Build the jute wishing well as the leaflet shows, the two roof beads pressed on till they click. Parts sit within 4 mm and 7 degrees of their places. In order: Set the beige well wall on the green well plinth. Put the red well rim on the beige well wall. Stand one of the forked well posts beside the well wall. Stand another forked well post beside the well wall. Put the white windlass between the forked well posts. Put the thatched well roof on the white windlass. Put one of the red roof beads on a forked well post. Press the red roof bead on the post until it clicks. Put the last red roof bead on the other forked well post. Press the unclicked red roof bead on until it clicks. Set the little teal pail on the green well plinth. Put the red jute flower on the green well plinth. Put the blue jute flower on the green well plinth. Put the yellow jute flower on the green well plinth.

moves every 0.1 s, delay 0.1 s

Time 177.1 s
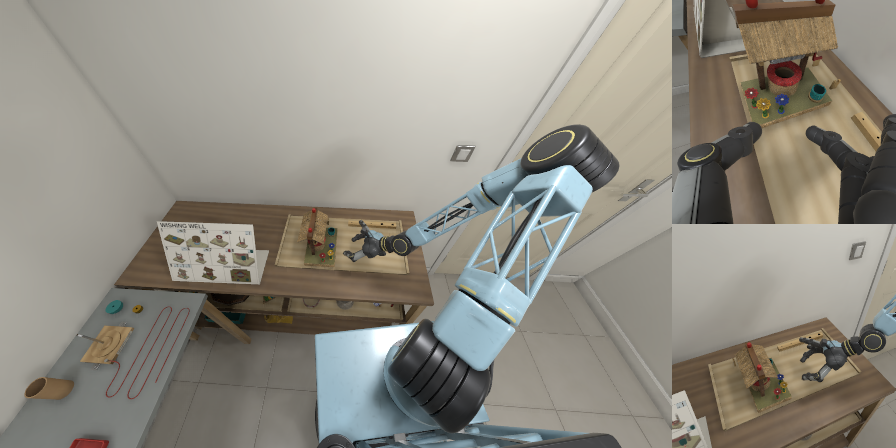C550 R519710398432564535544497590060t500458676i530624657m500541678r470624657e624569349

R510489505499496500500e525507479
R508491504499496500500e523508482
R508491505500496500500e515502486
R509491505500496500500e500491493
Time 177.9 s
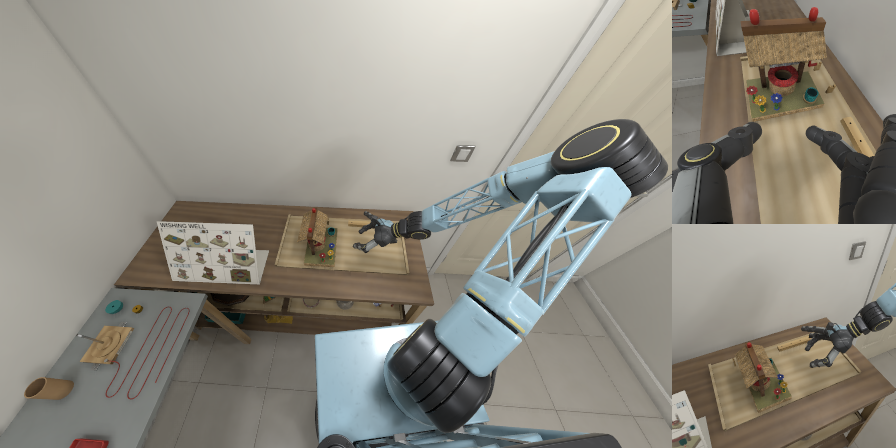C550 R529700402429566525532498595060t500458676i530624657m500541678r470624657e621557342

R513485506498495499500e472474501
R509490504499497500500e482485500
R506494503e490491500
R504497502500499500500e496496500
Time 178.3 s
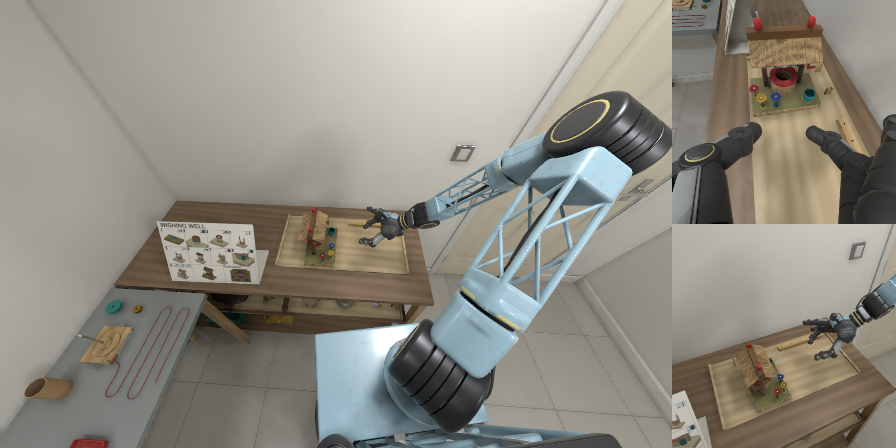C550 R533695404428566521528499596060t500458676i530624657m500541678r470624657e613549342

R502498501
hold
hold
hold
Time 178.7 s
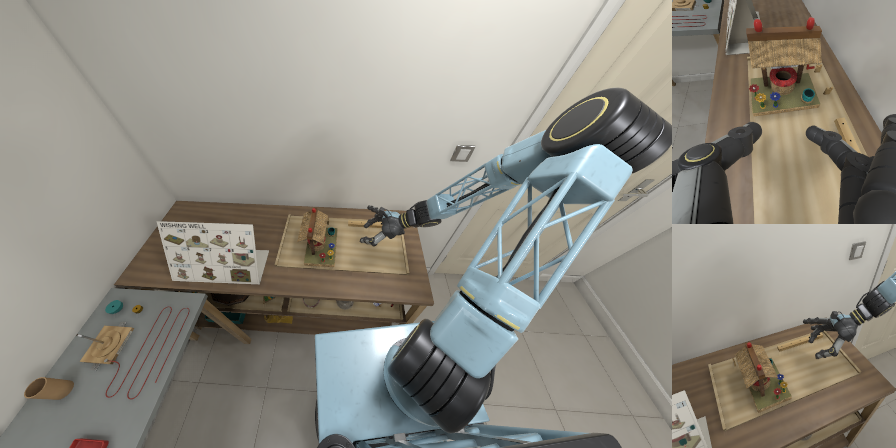C550 R533695404428566520527500596060t500458676i530624657m500541678r470624657e613549342

hold
hold
hold
hold
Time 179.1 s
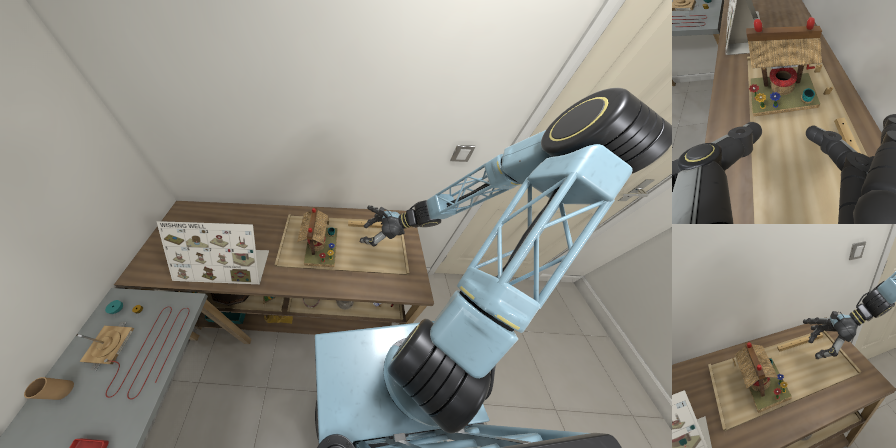C550 R533695404428566520527500596060t500458676i530624657m500541678r470624657e613549342

hold
hold
hold
hold
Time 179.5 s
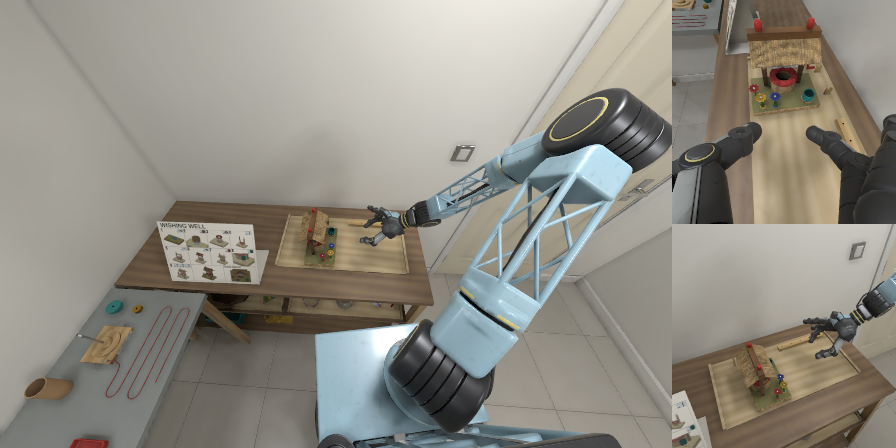C550 R533695404428566520527500596060t500458676i530624657m500541678r470624657e613549342

done
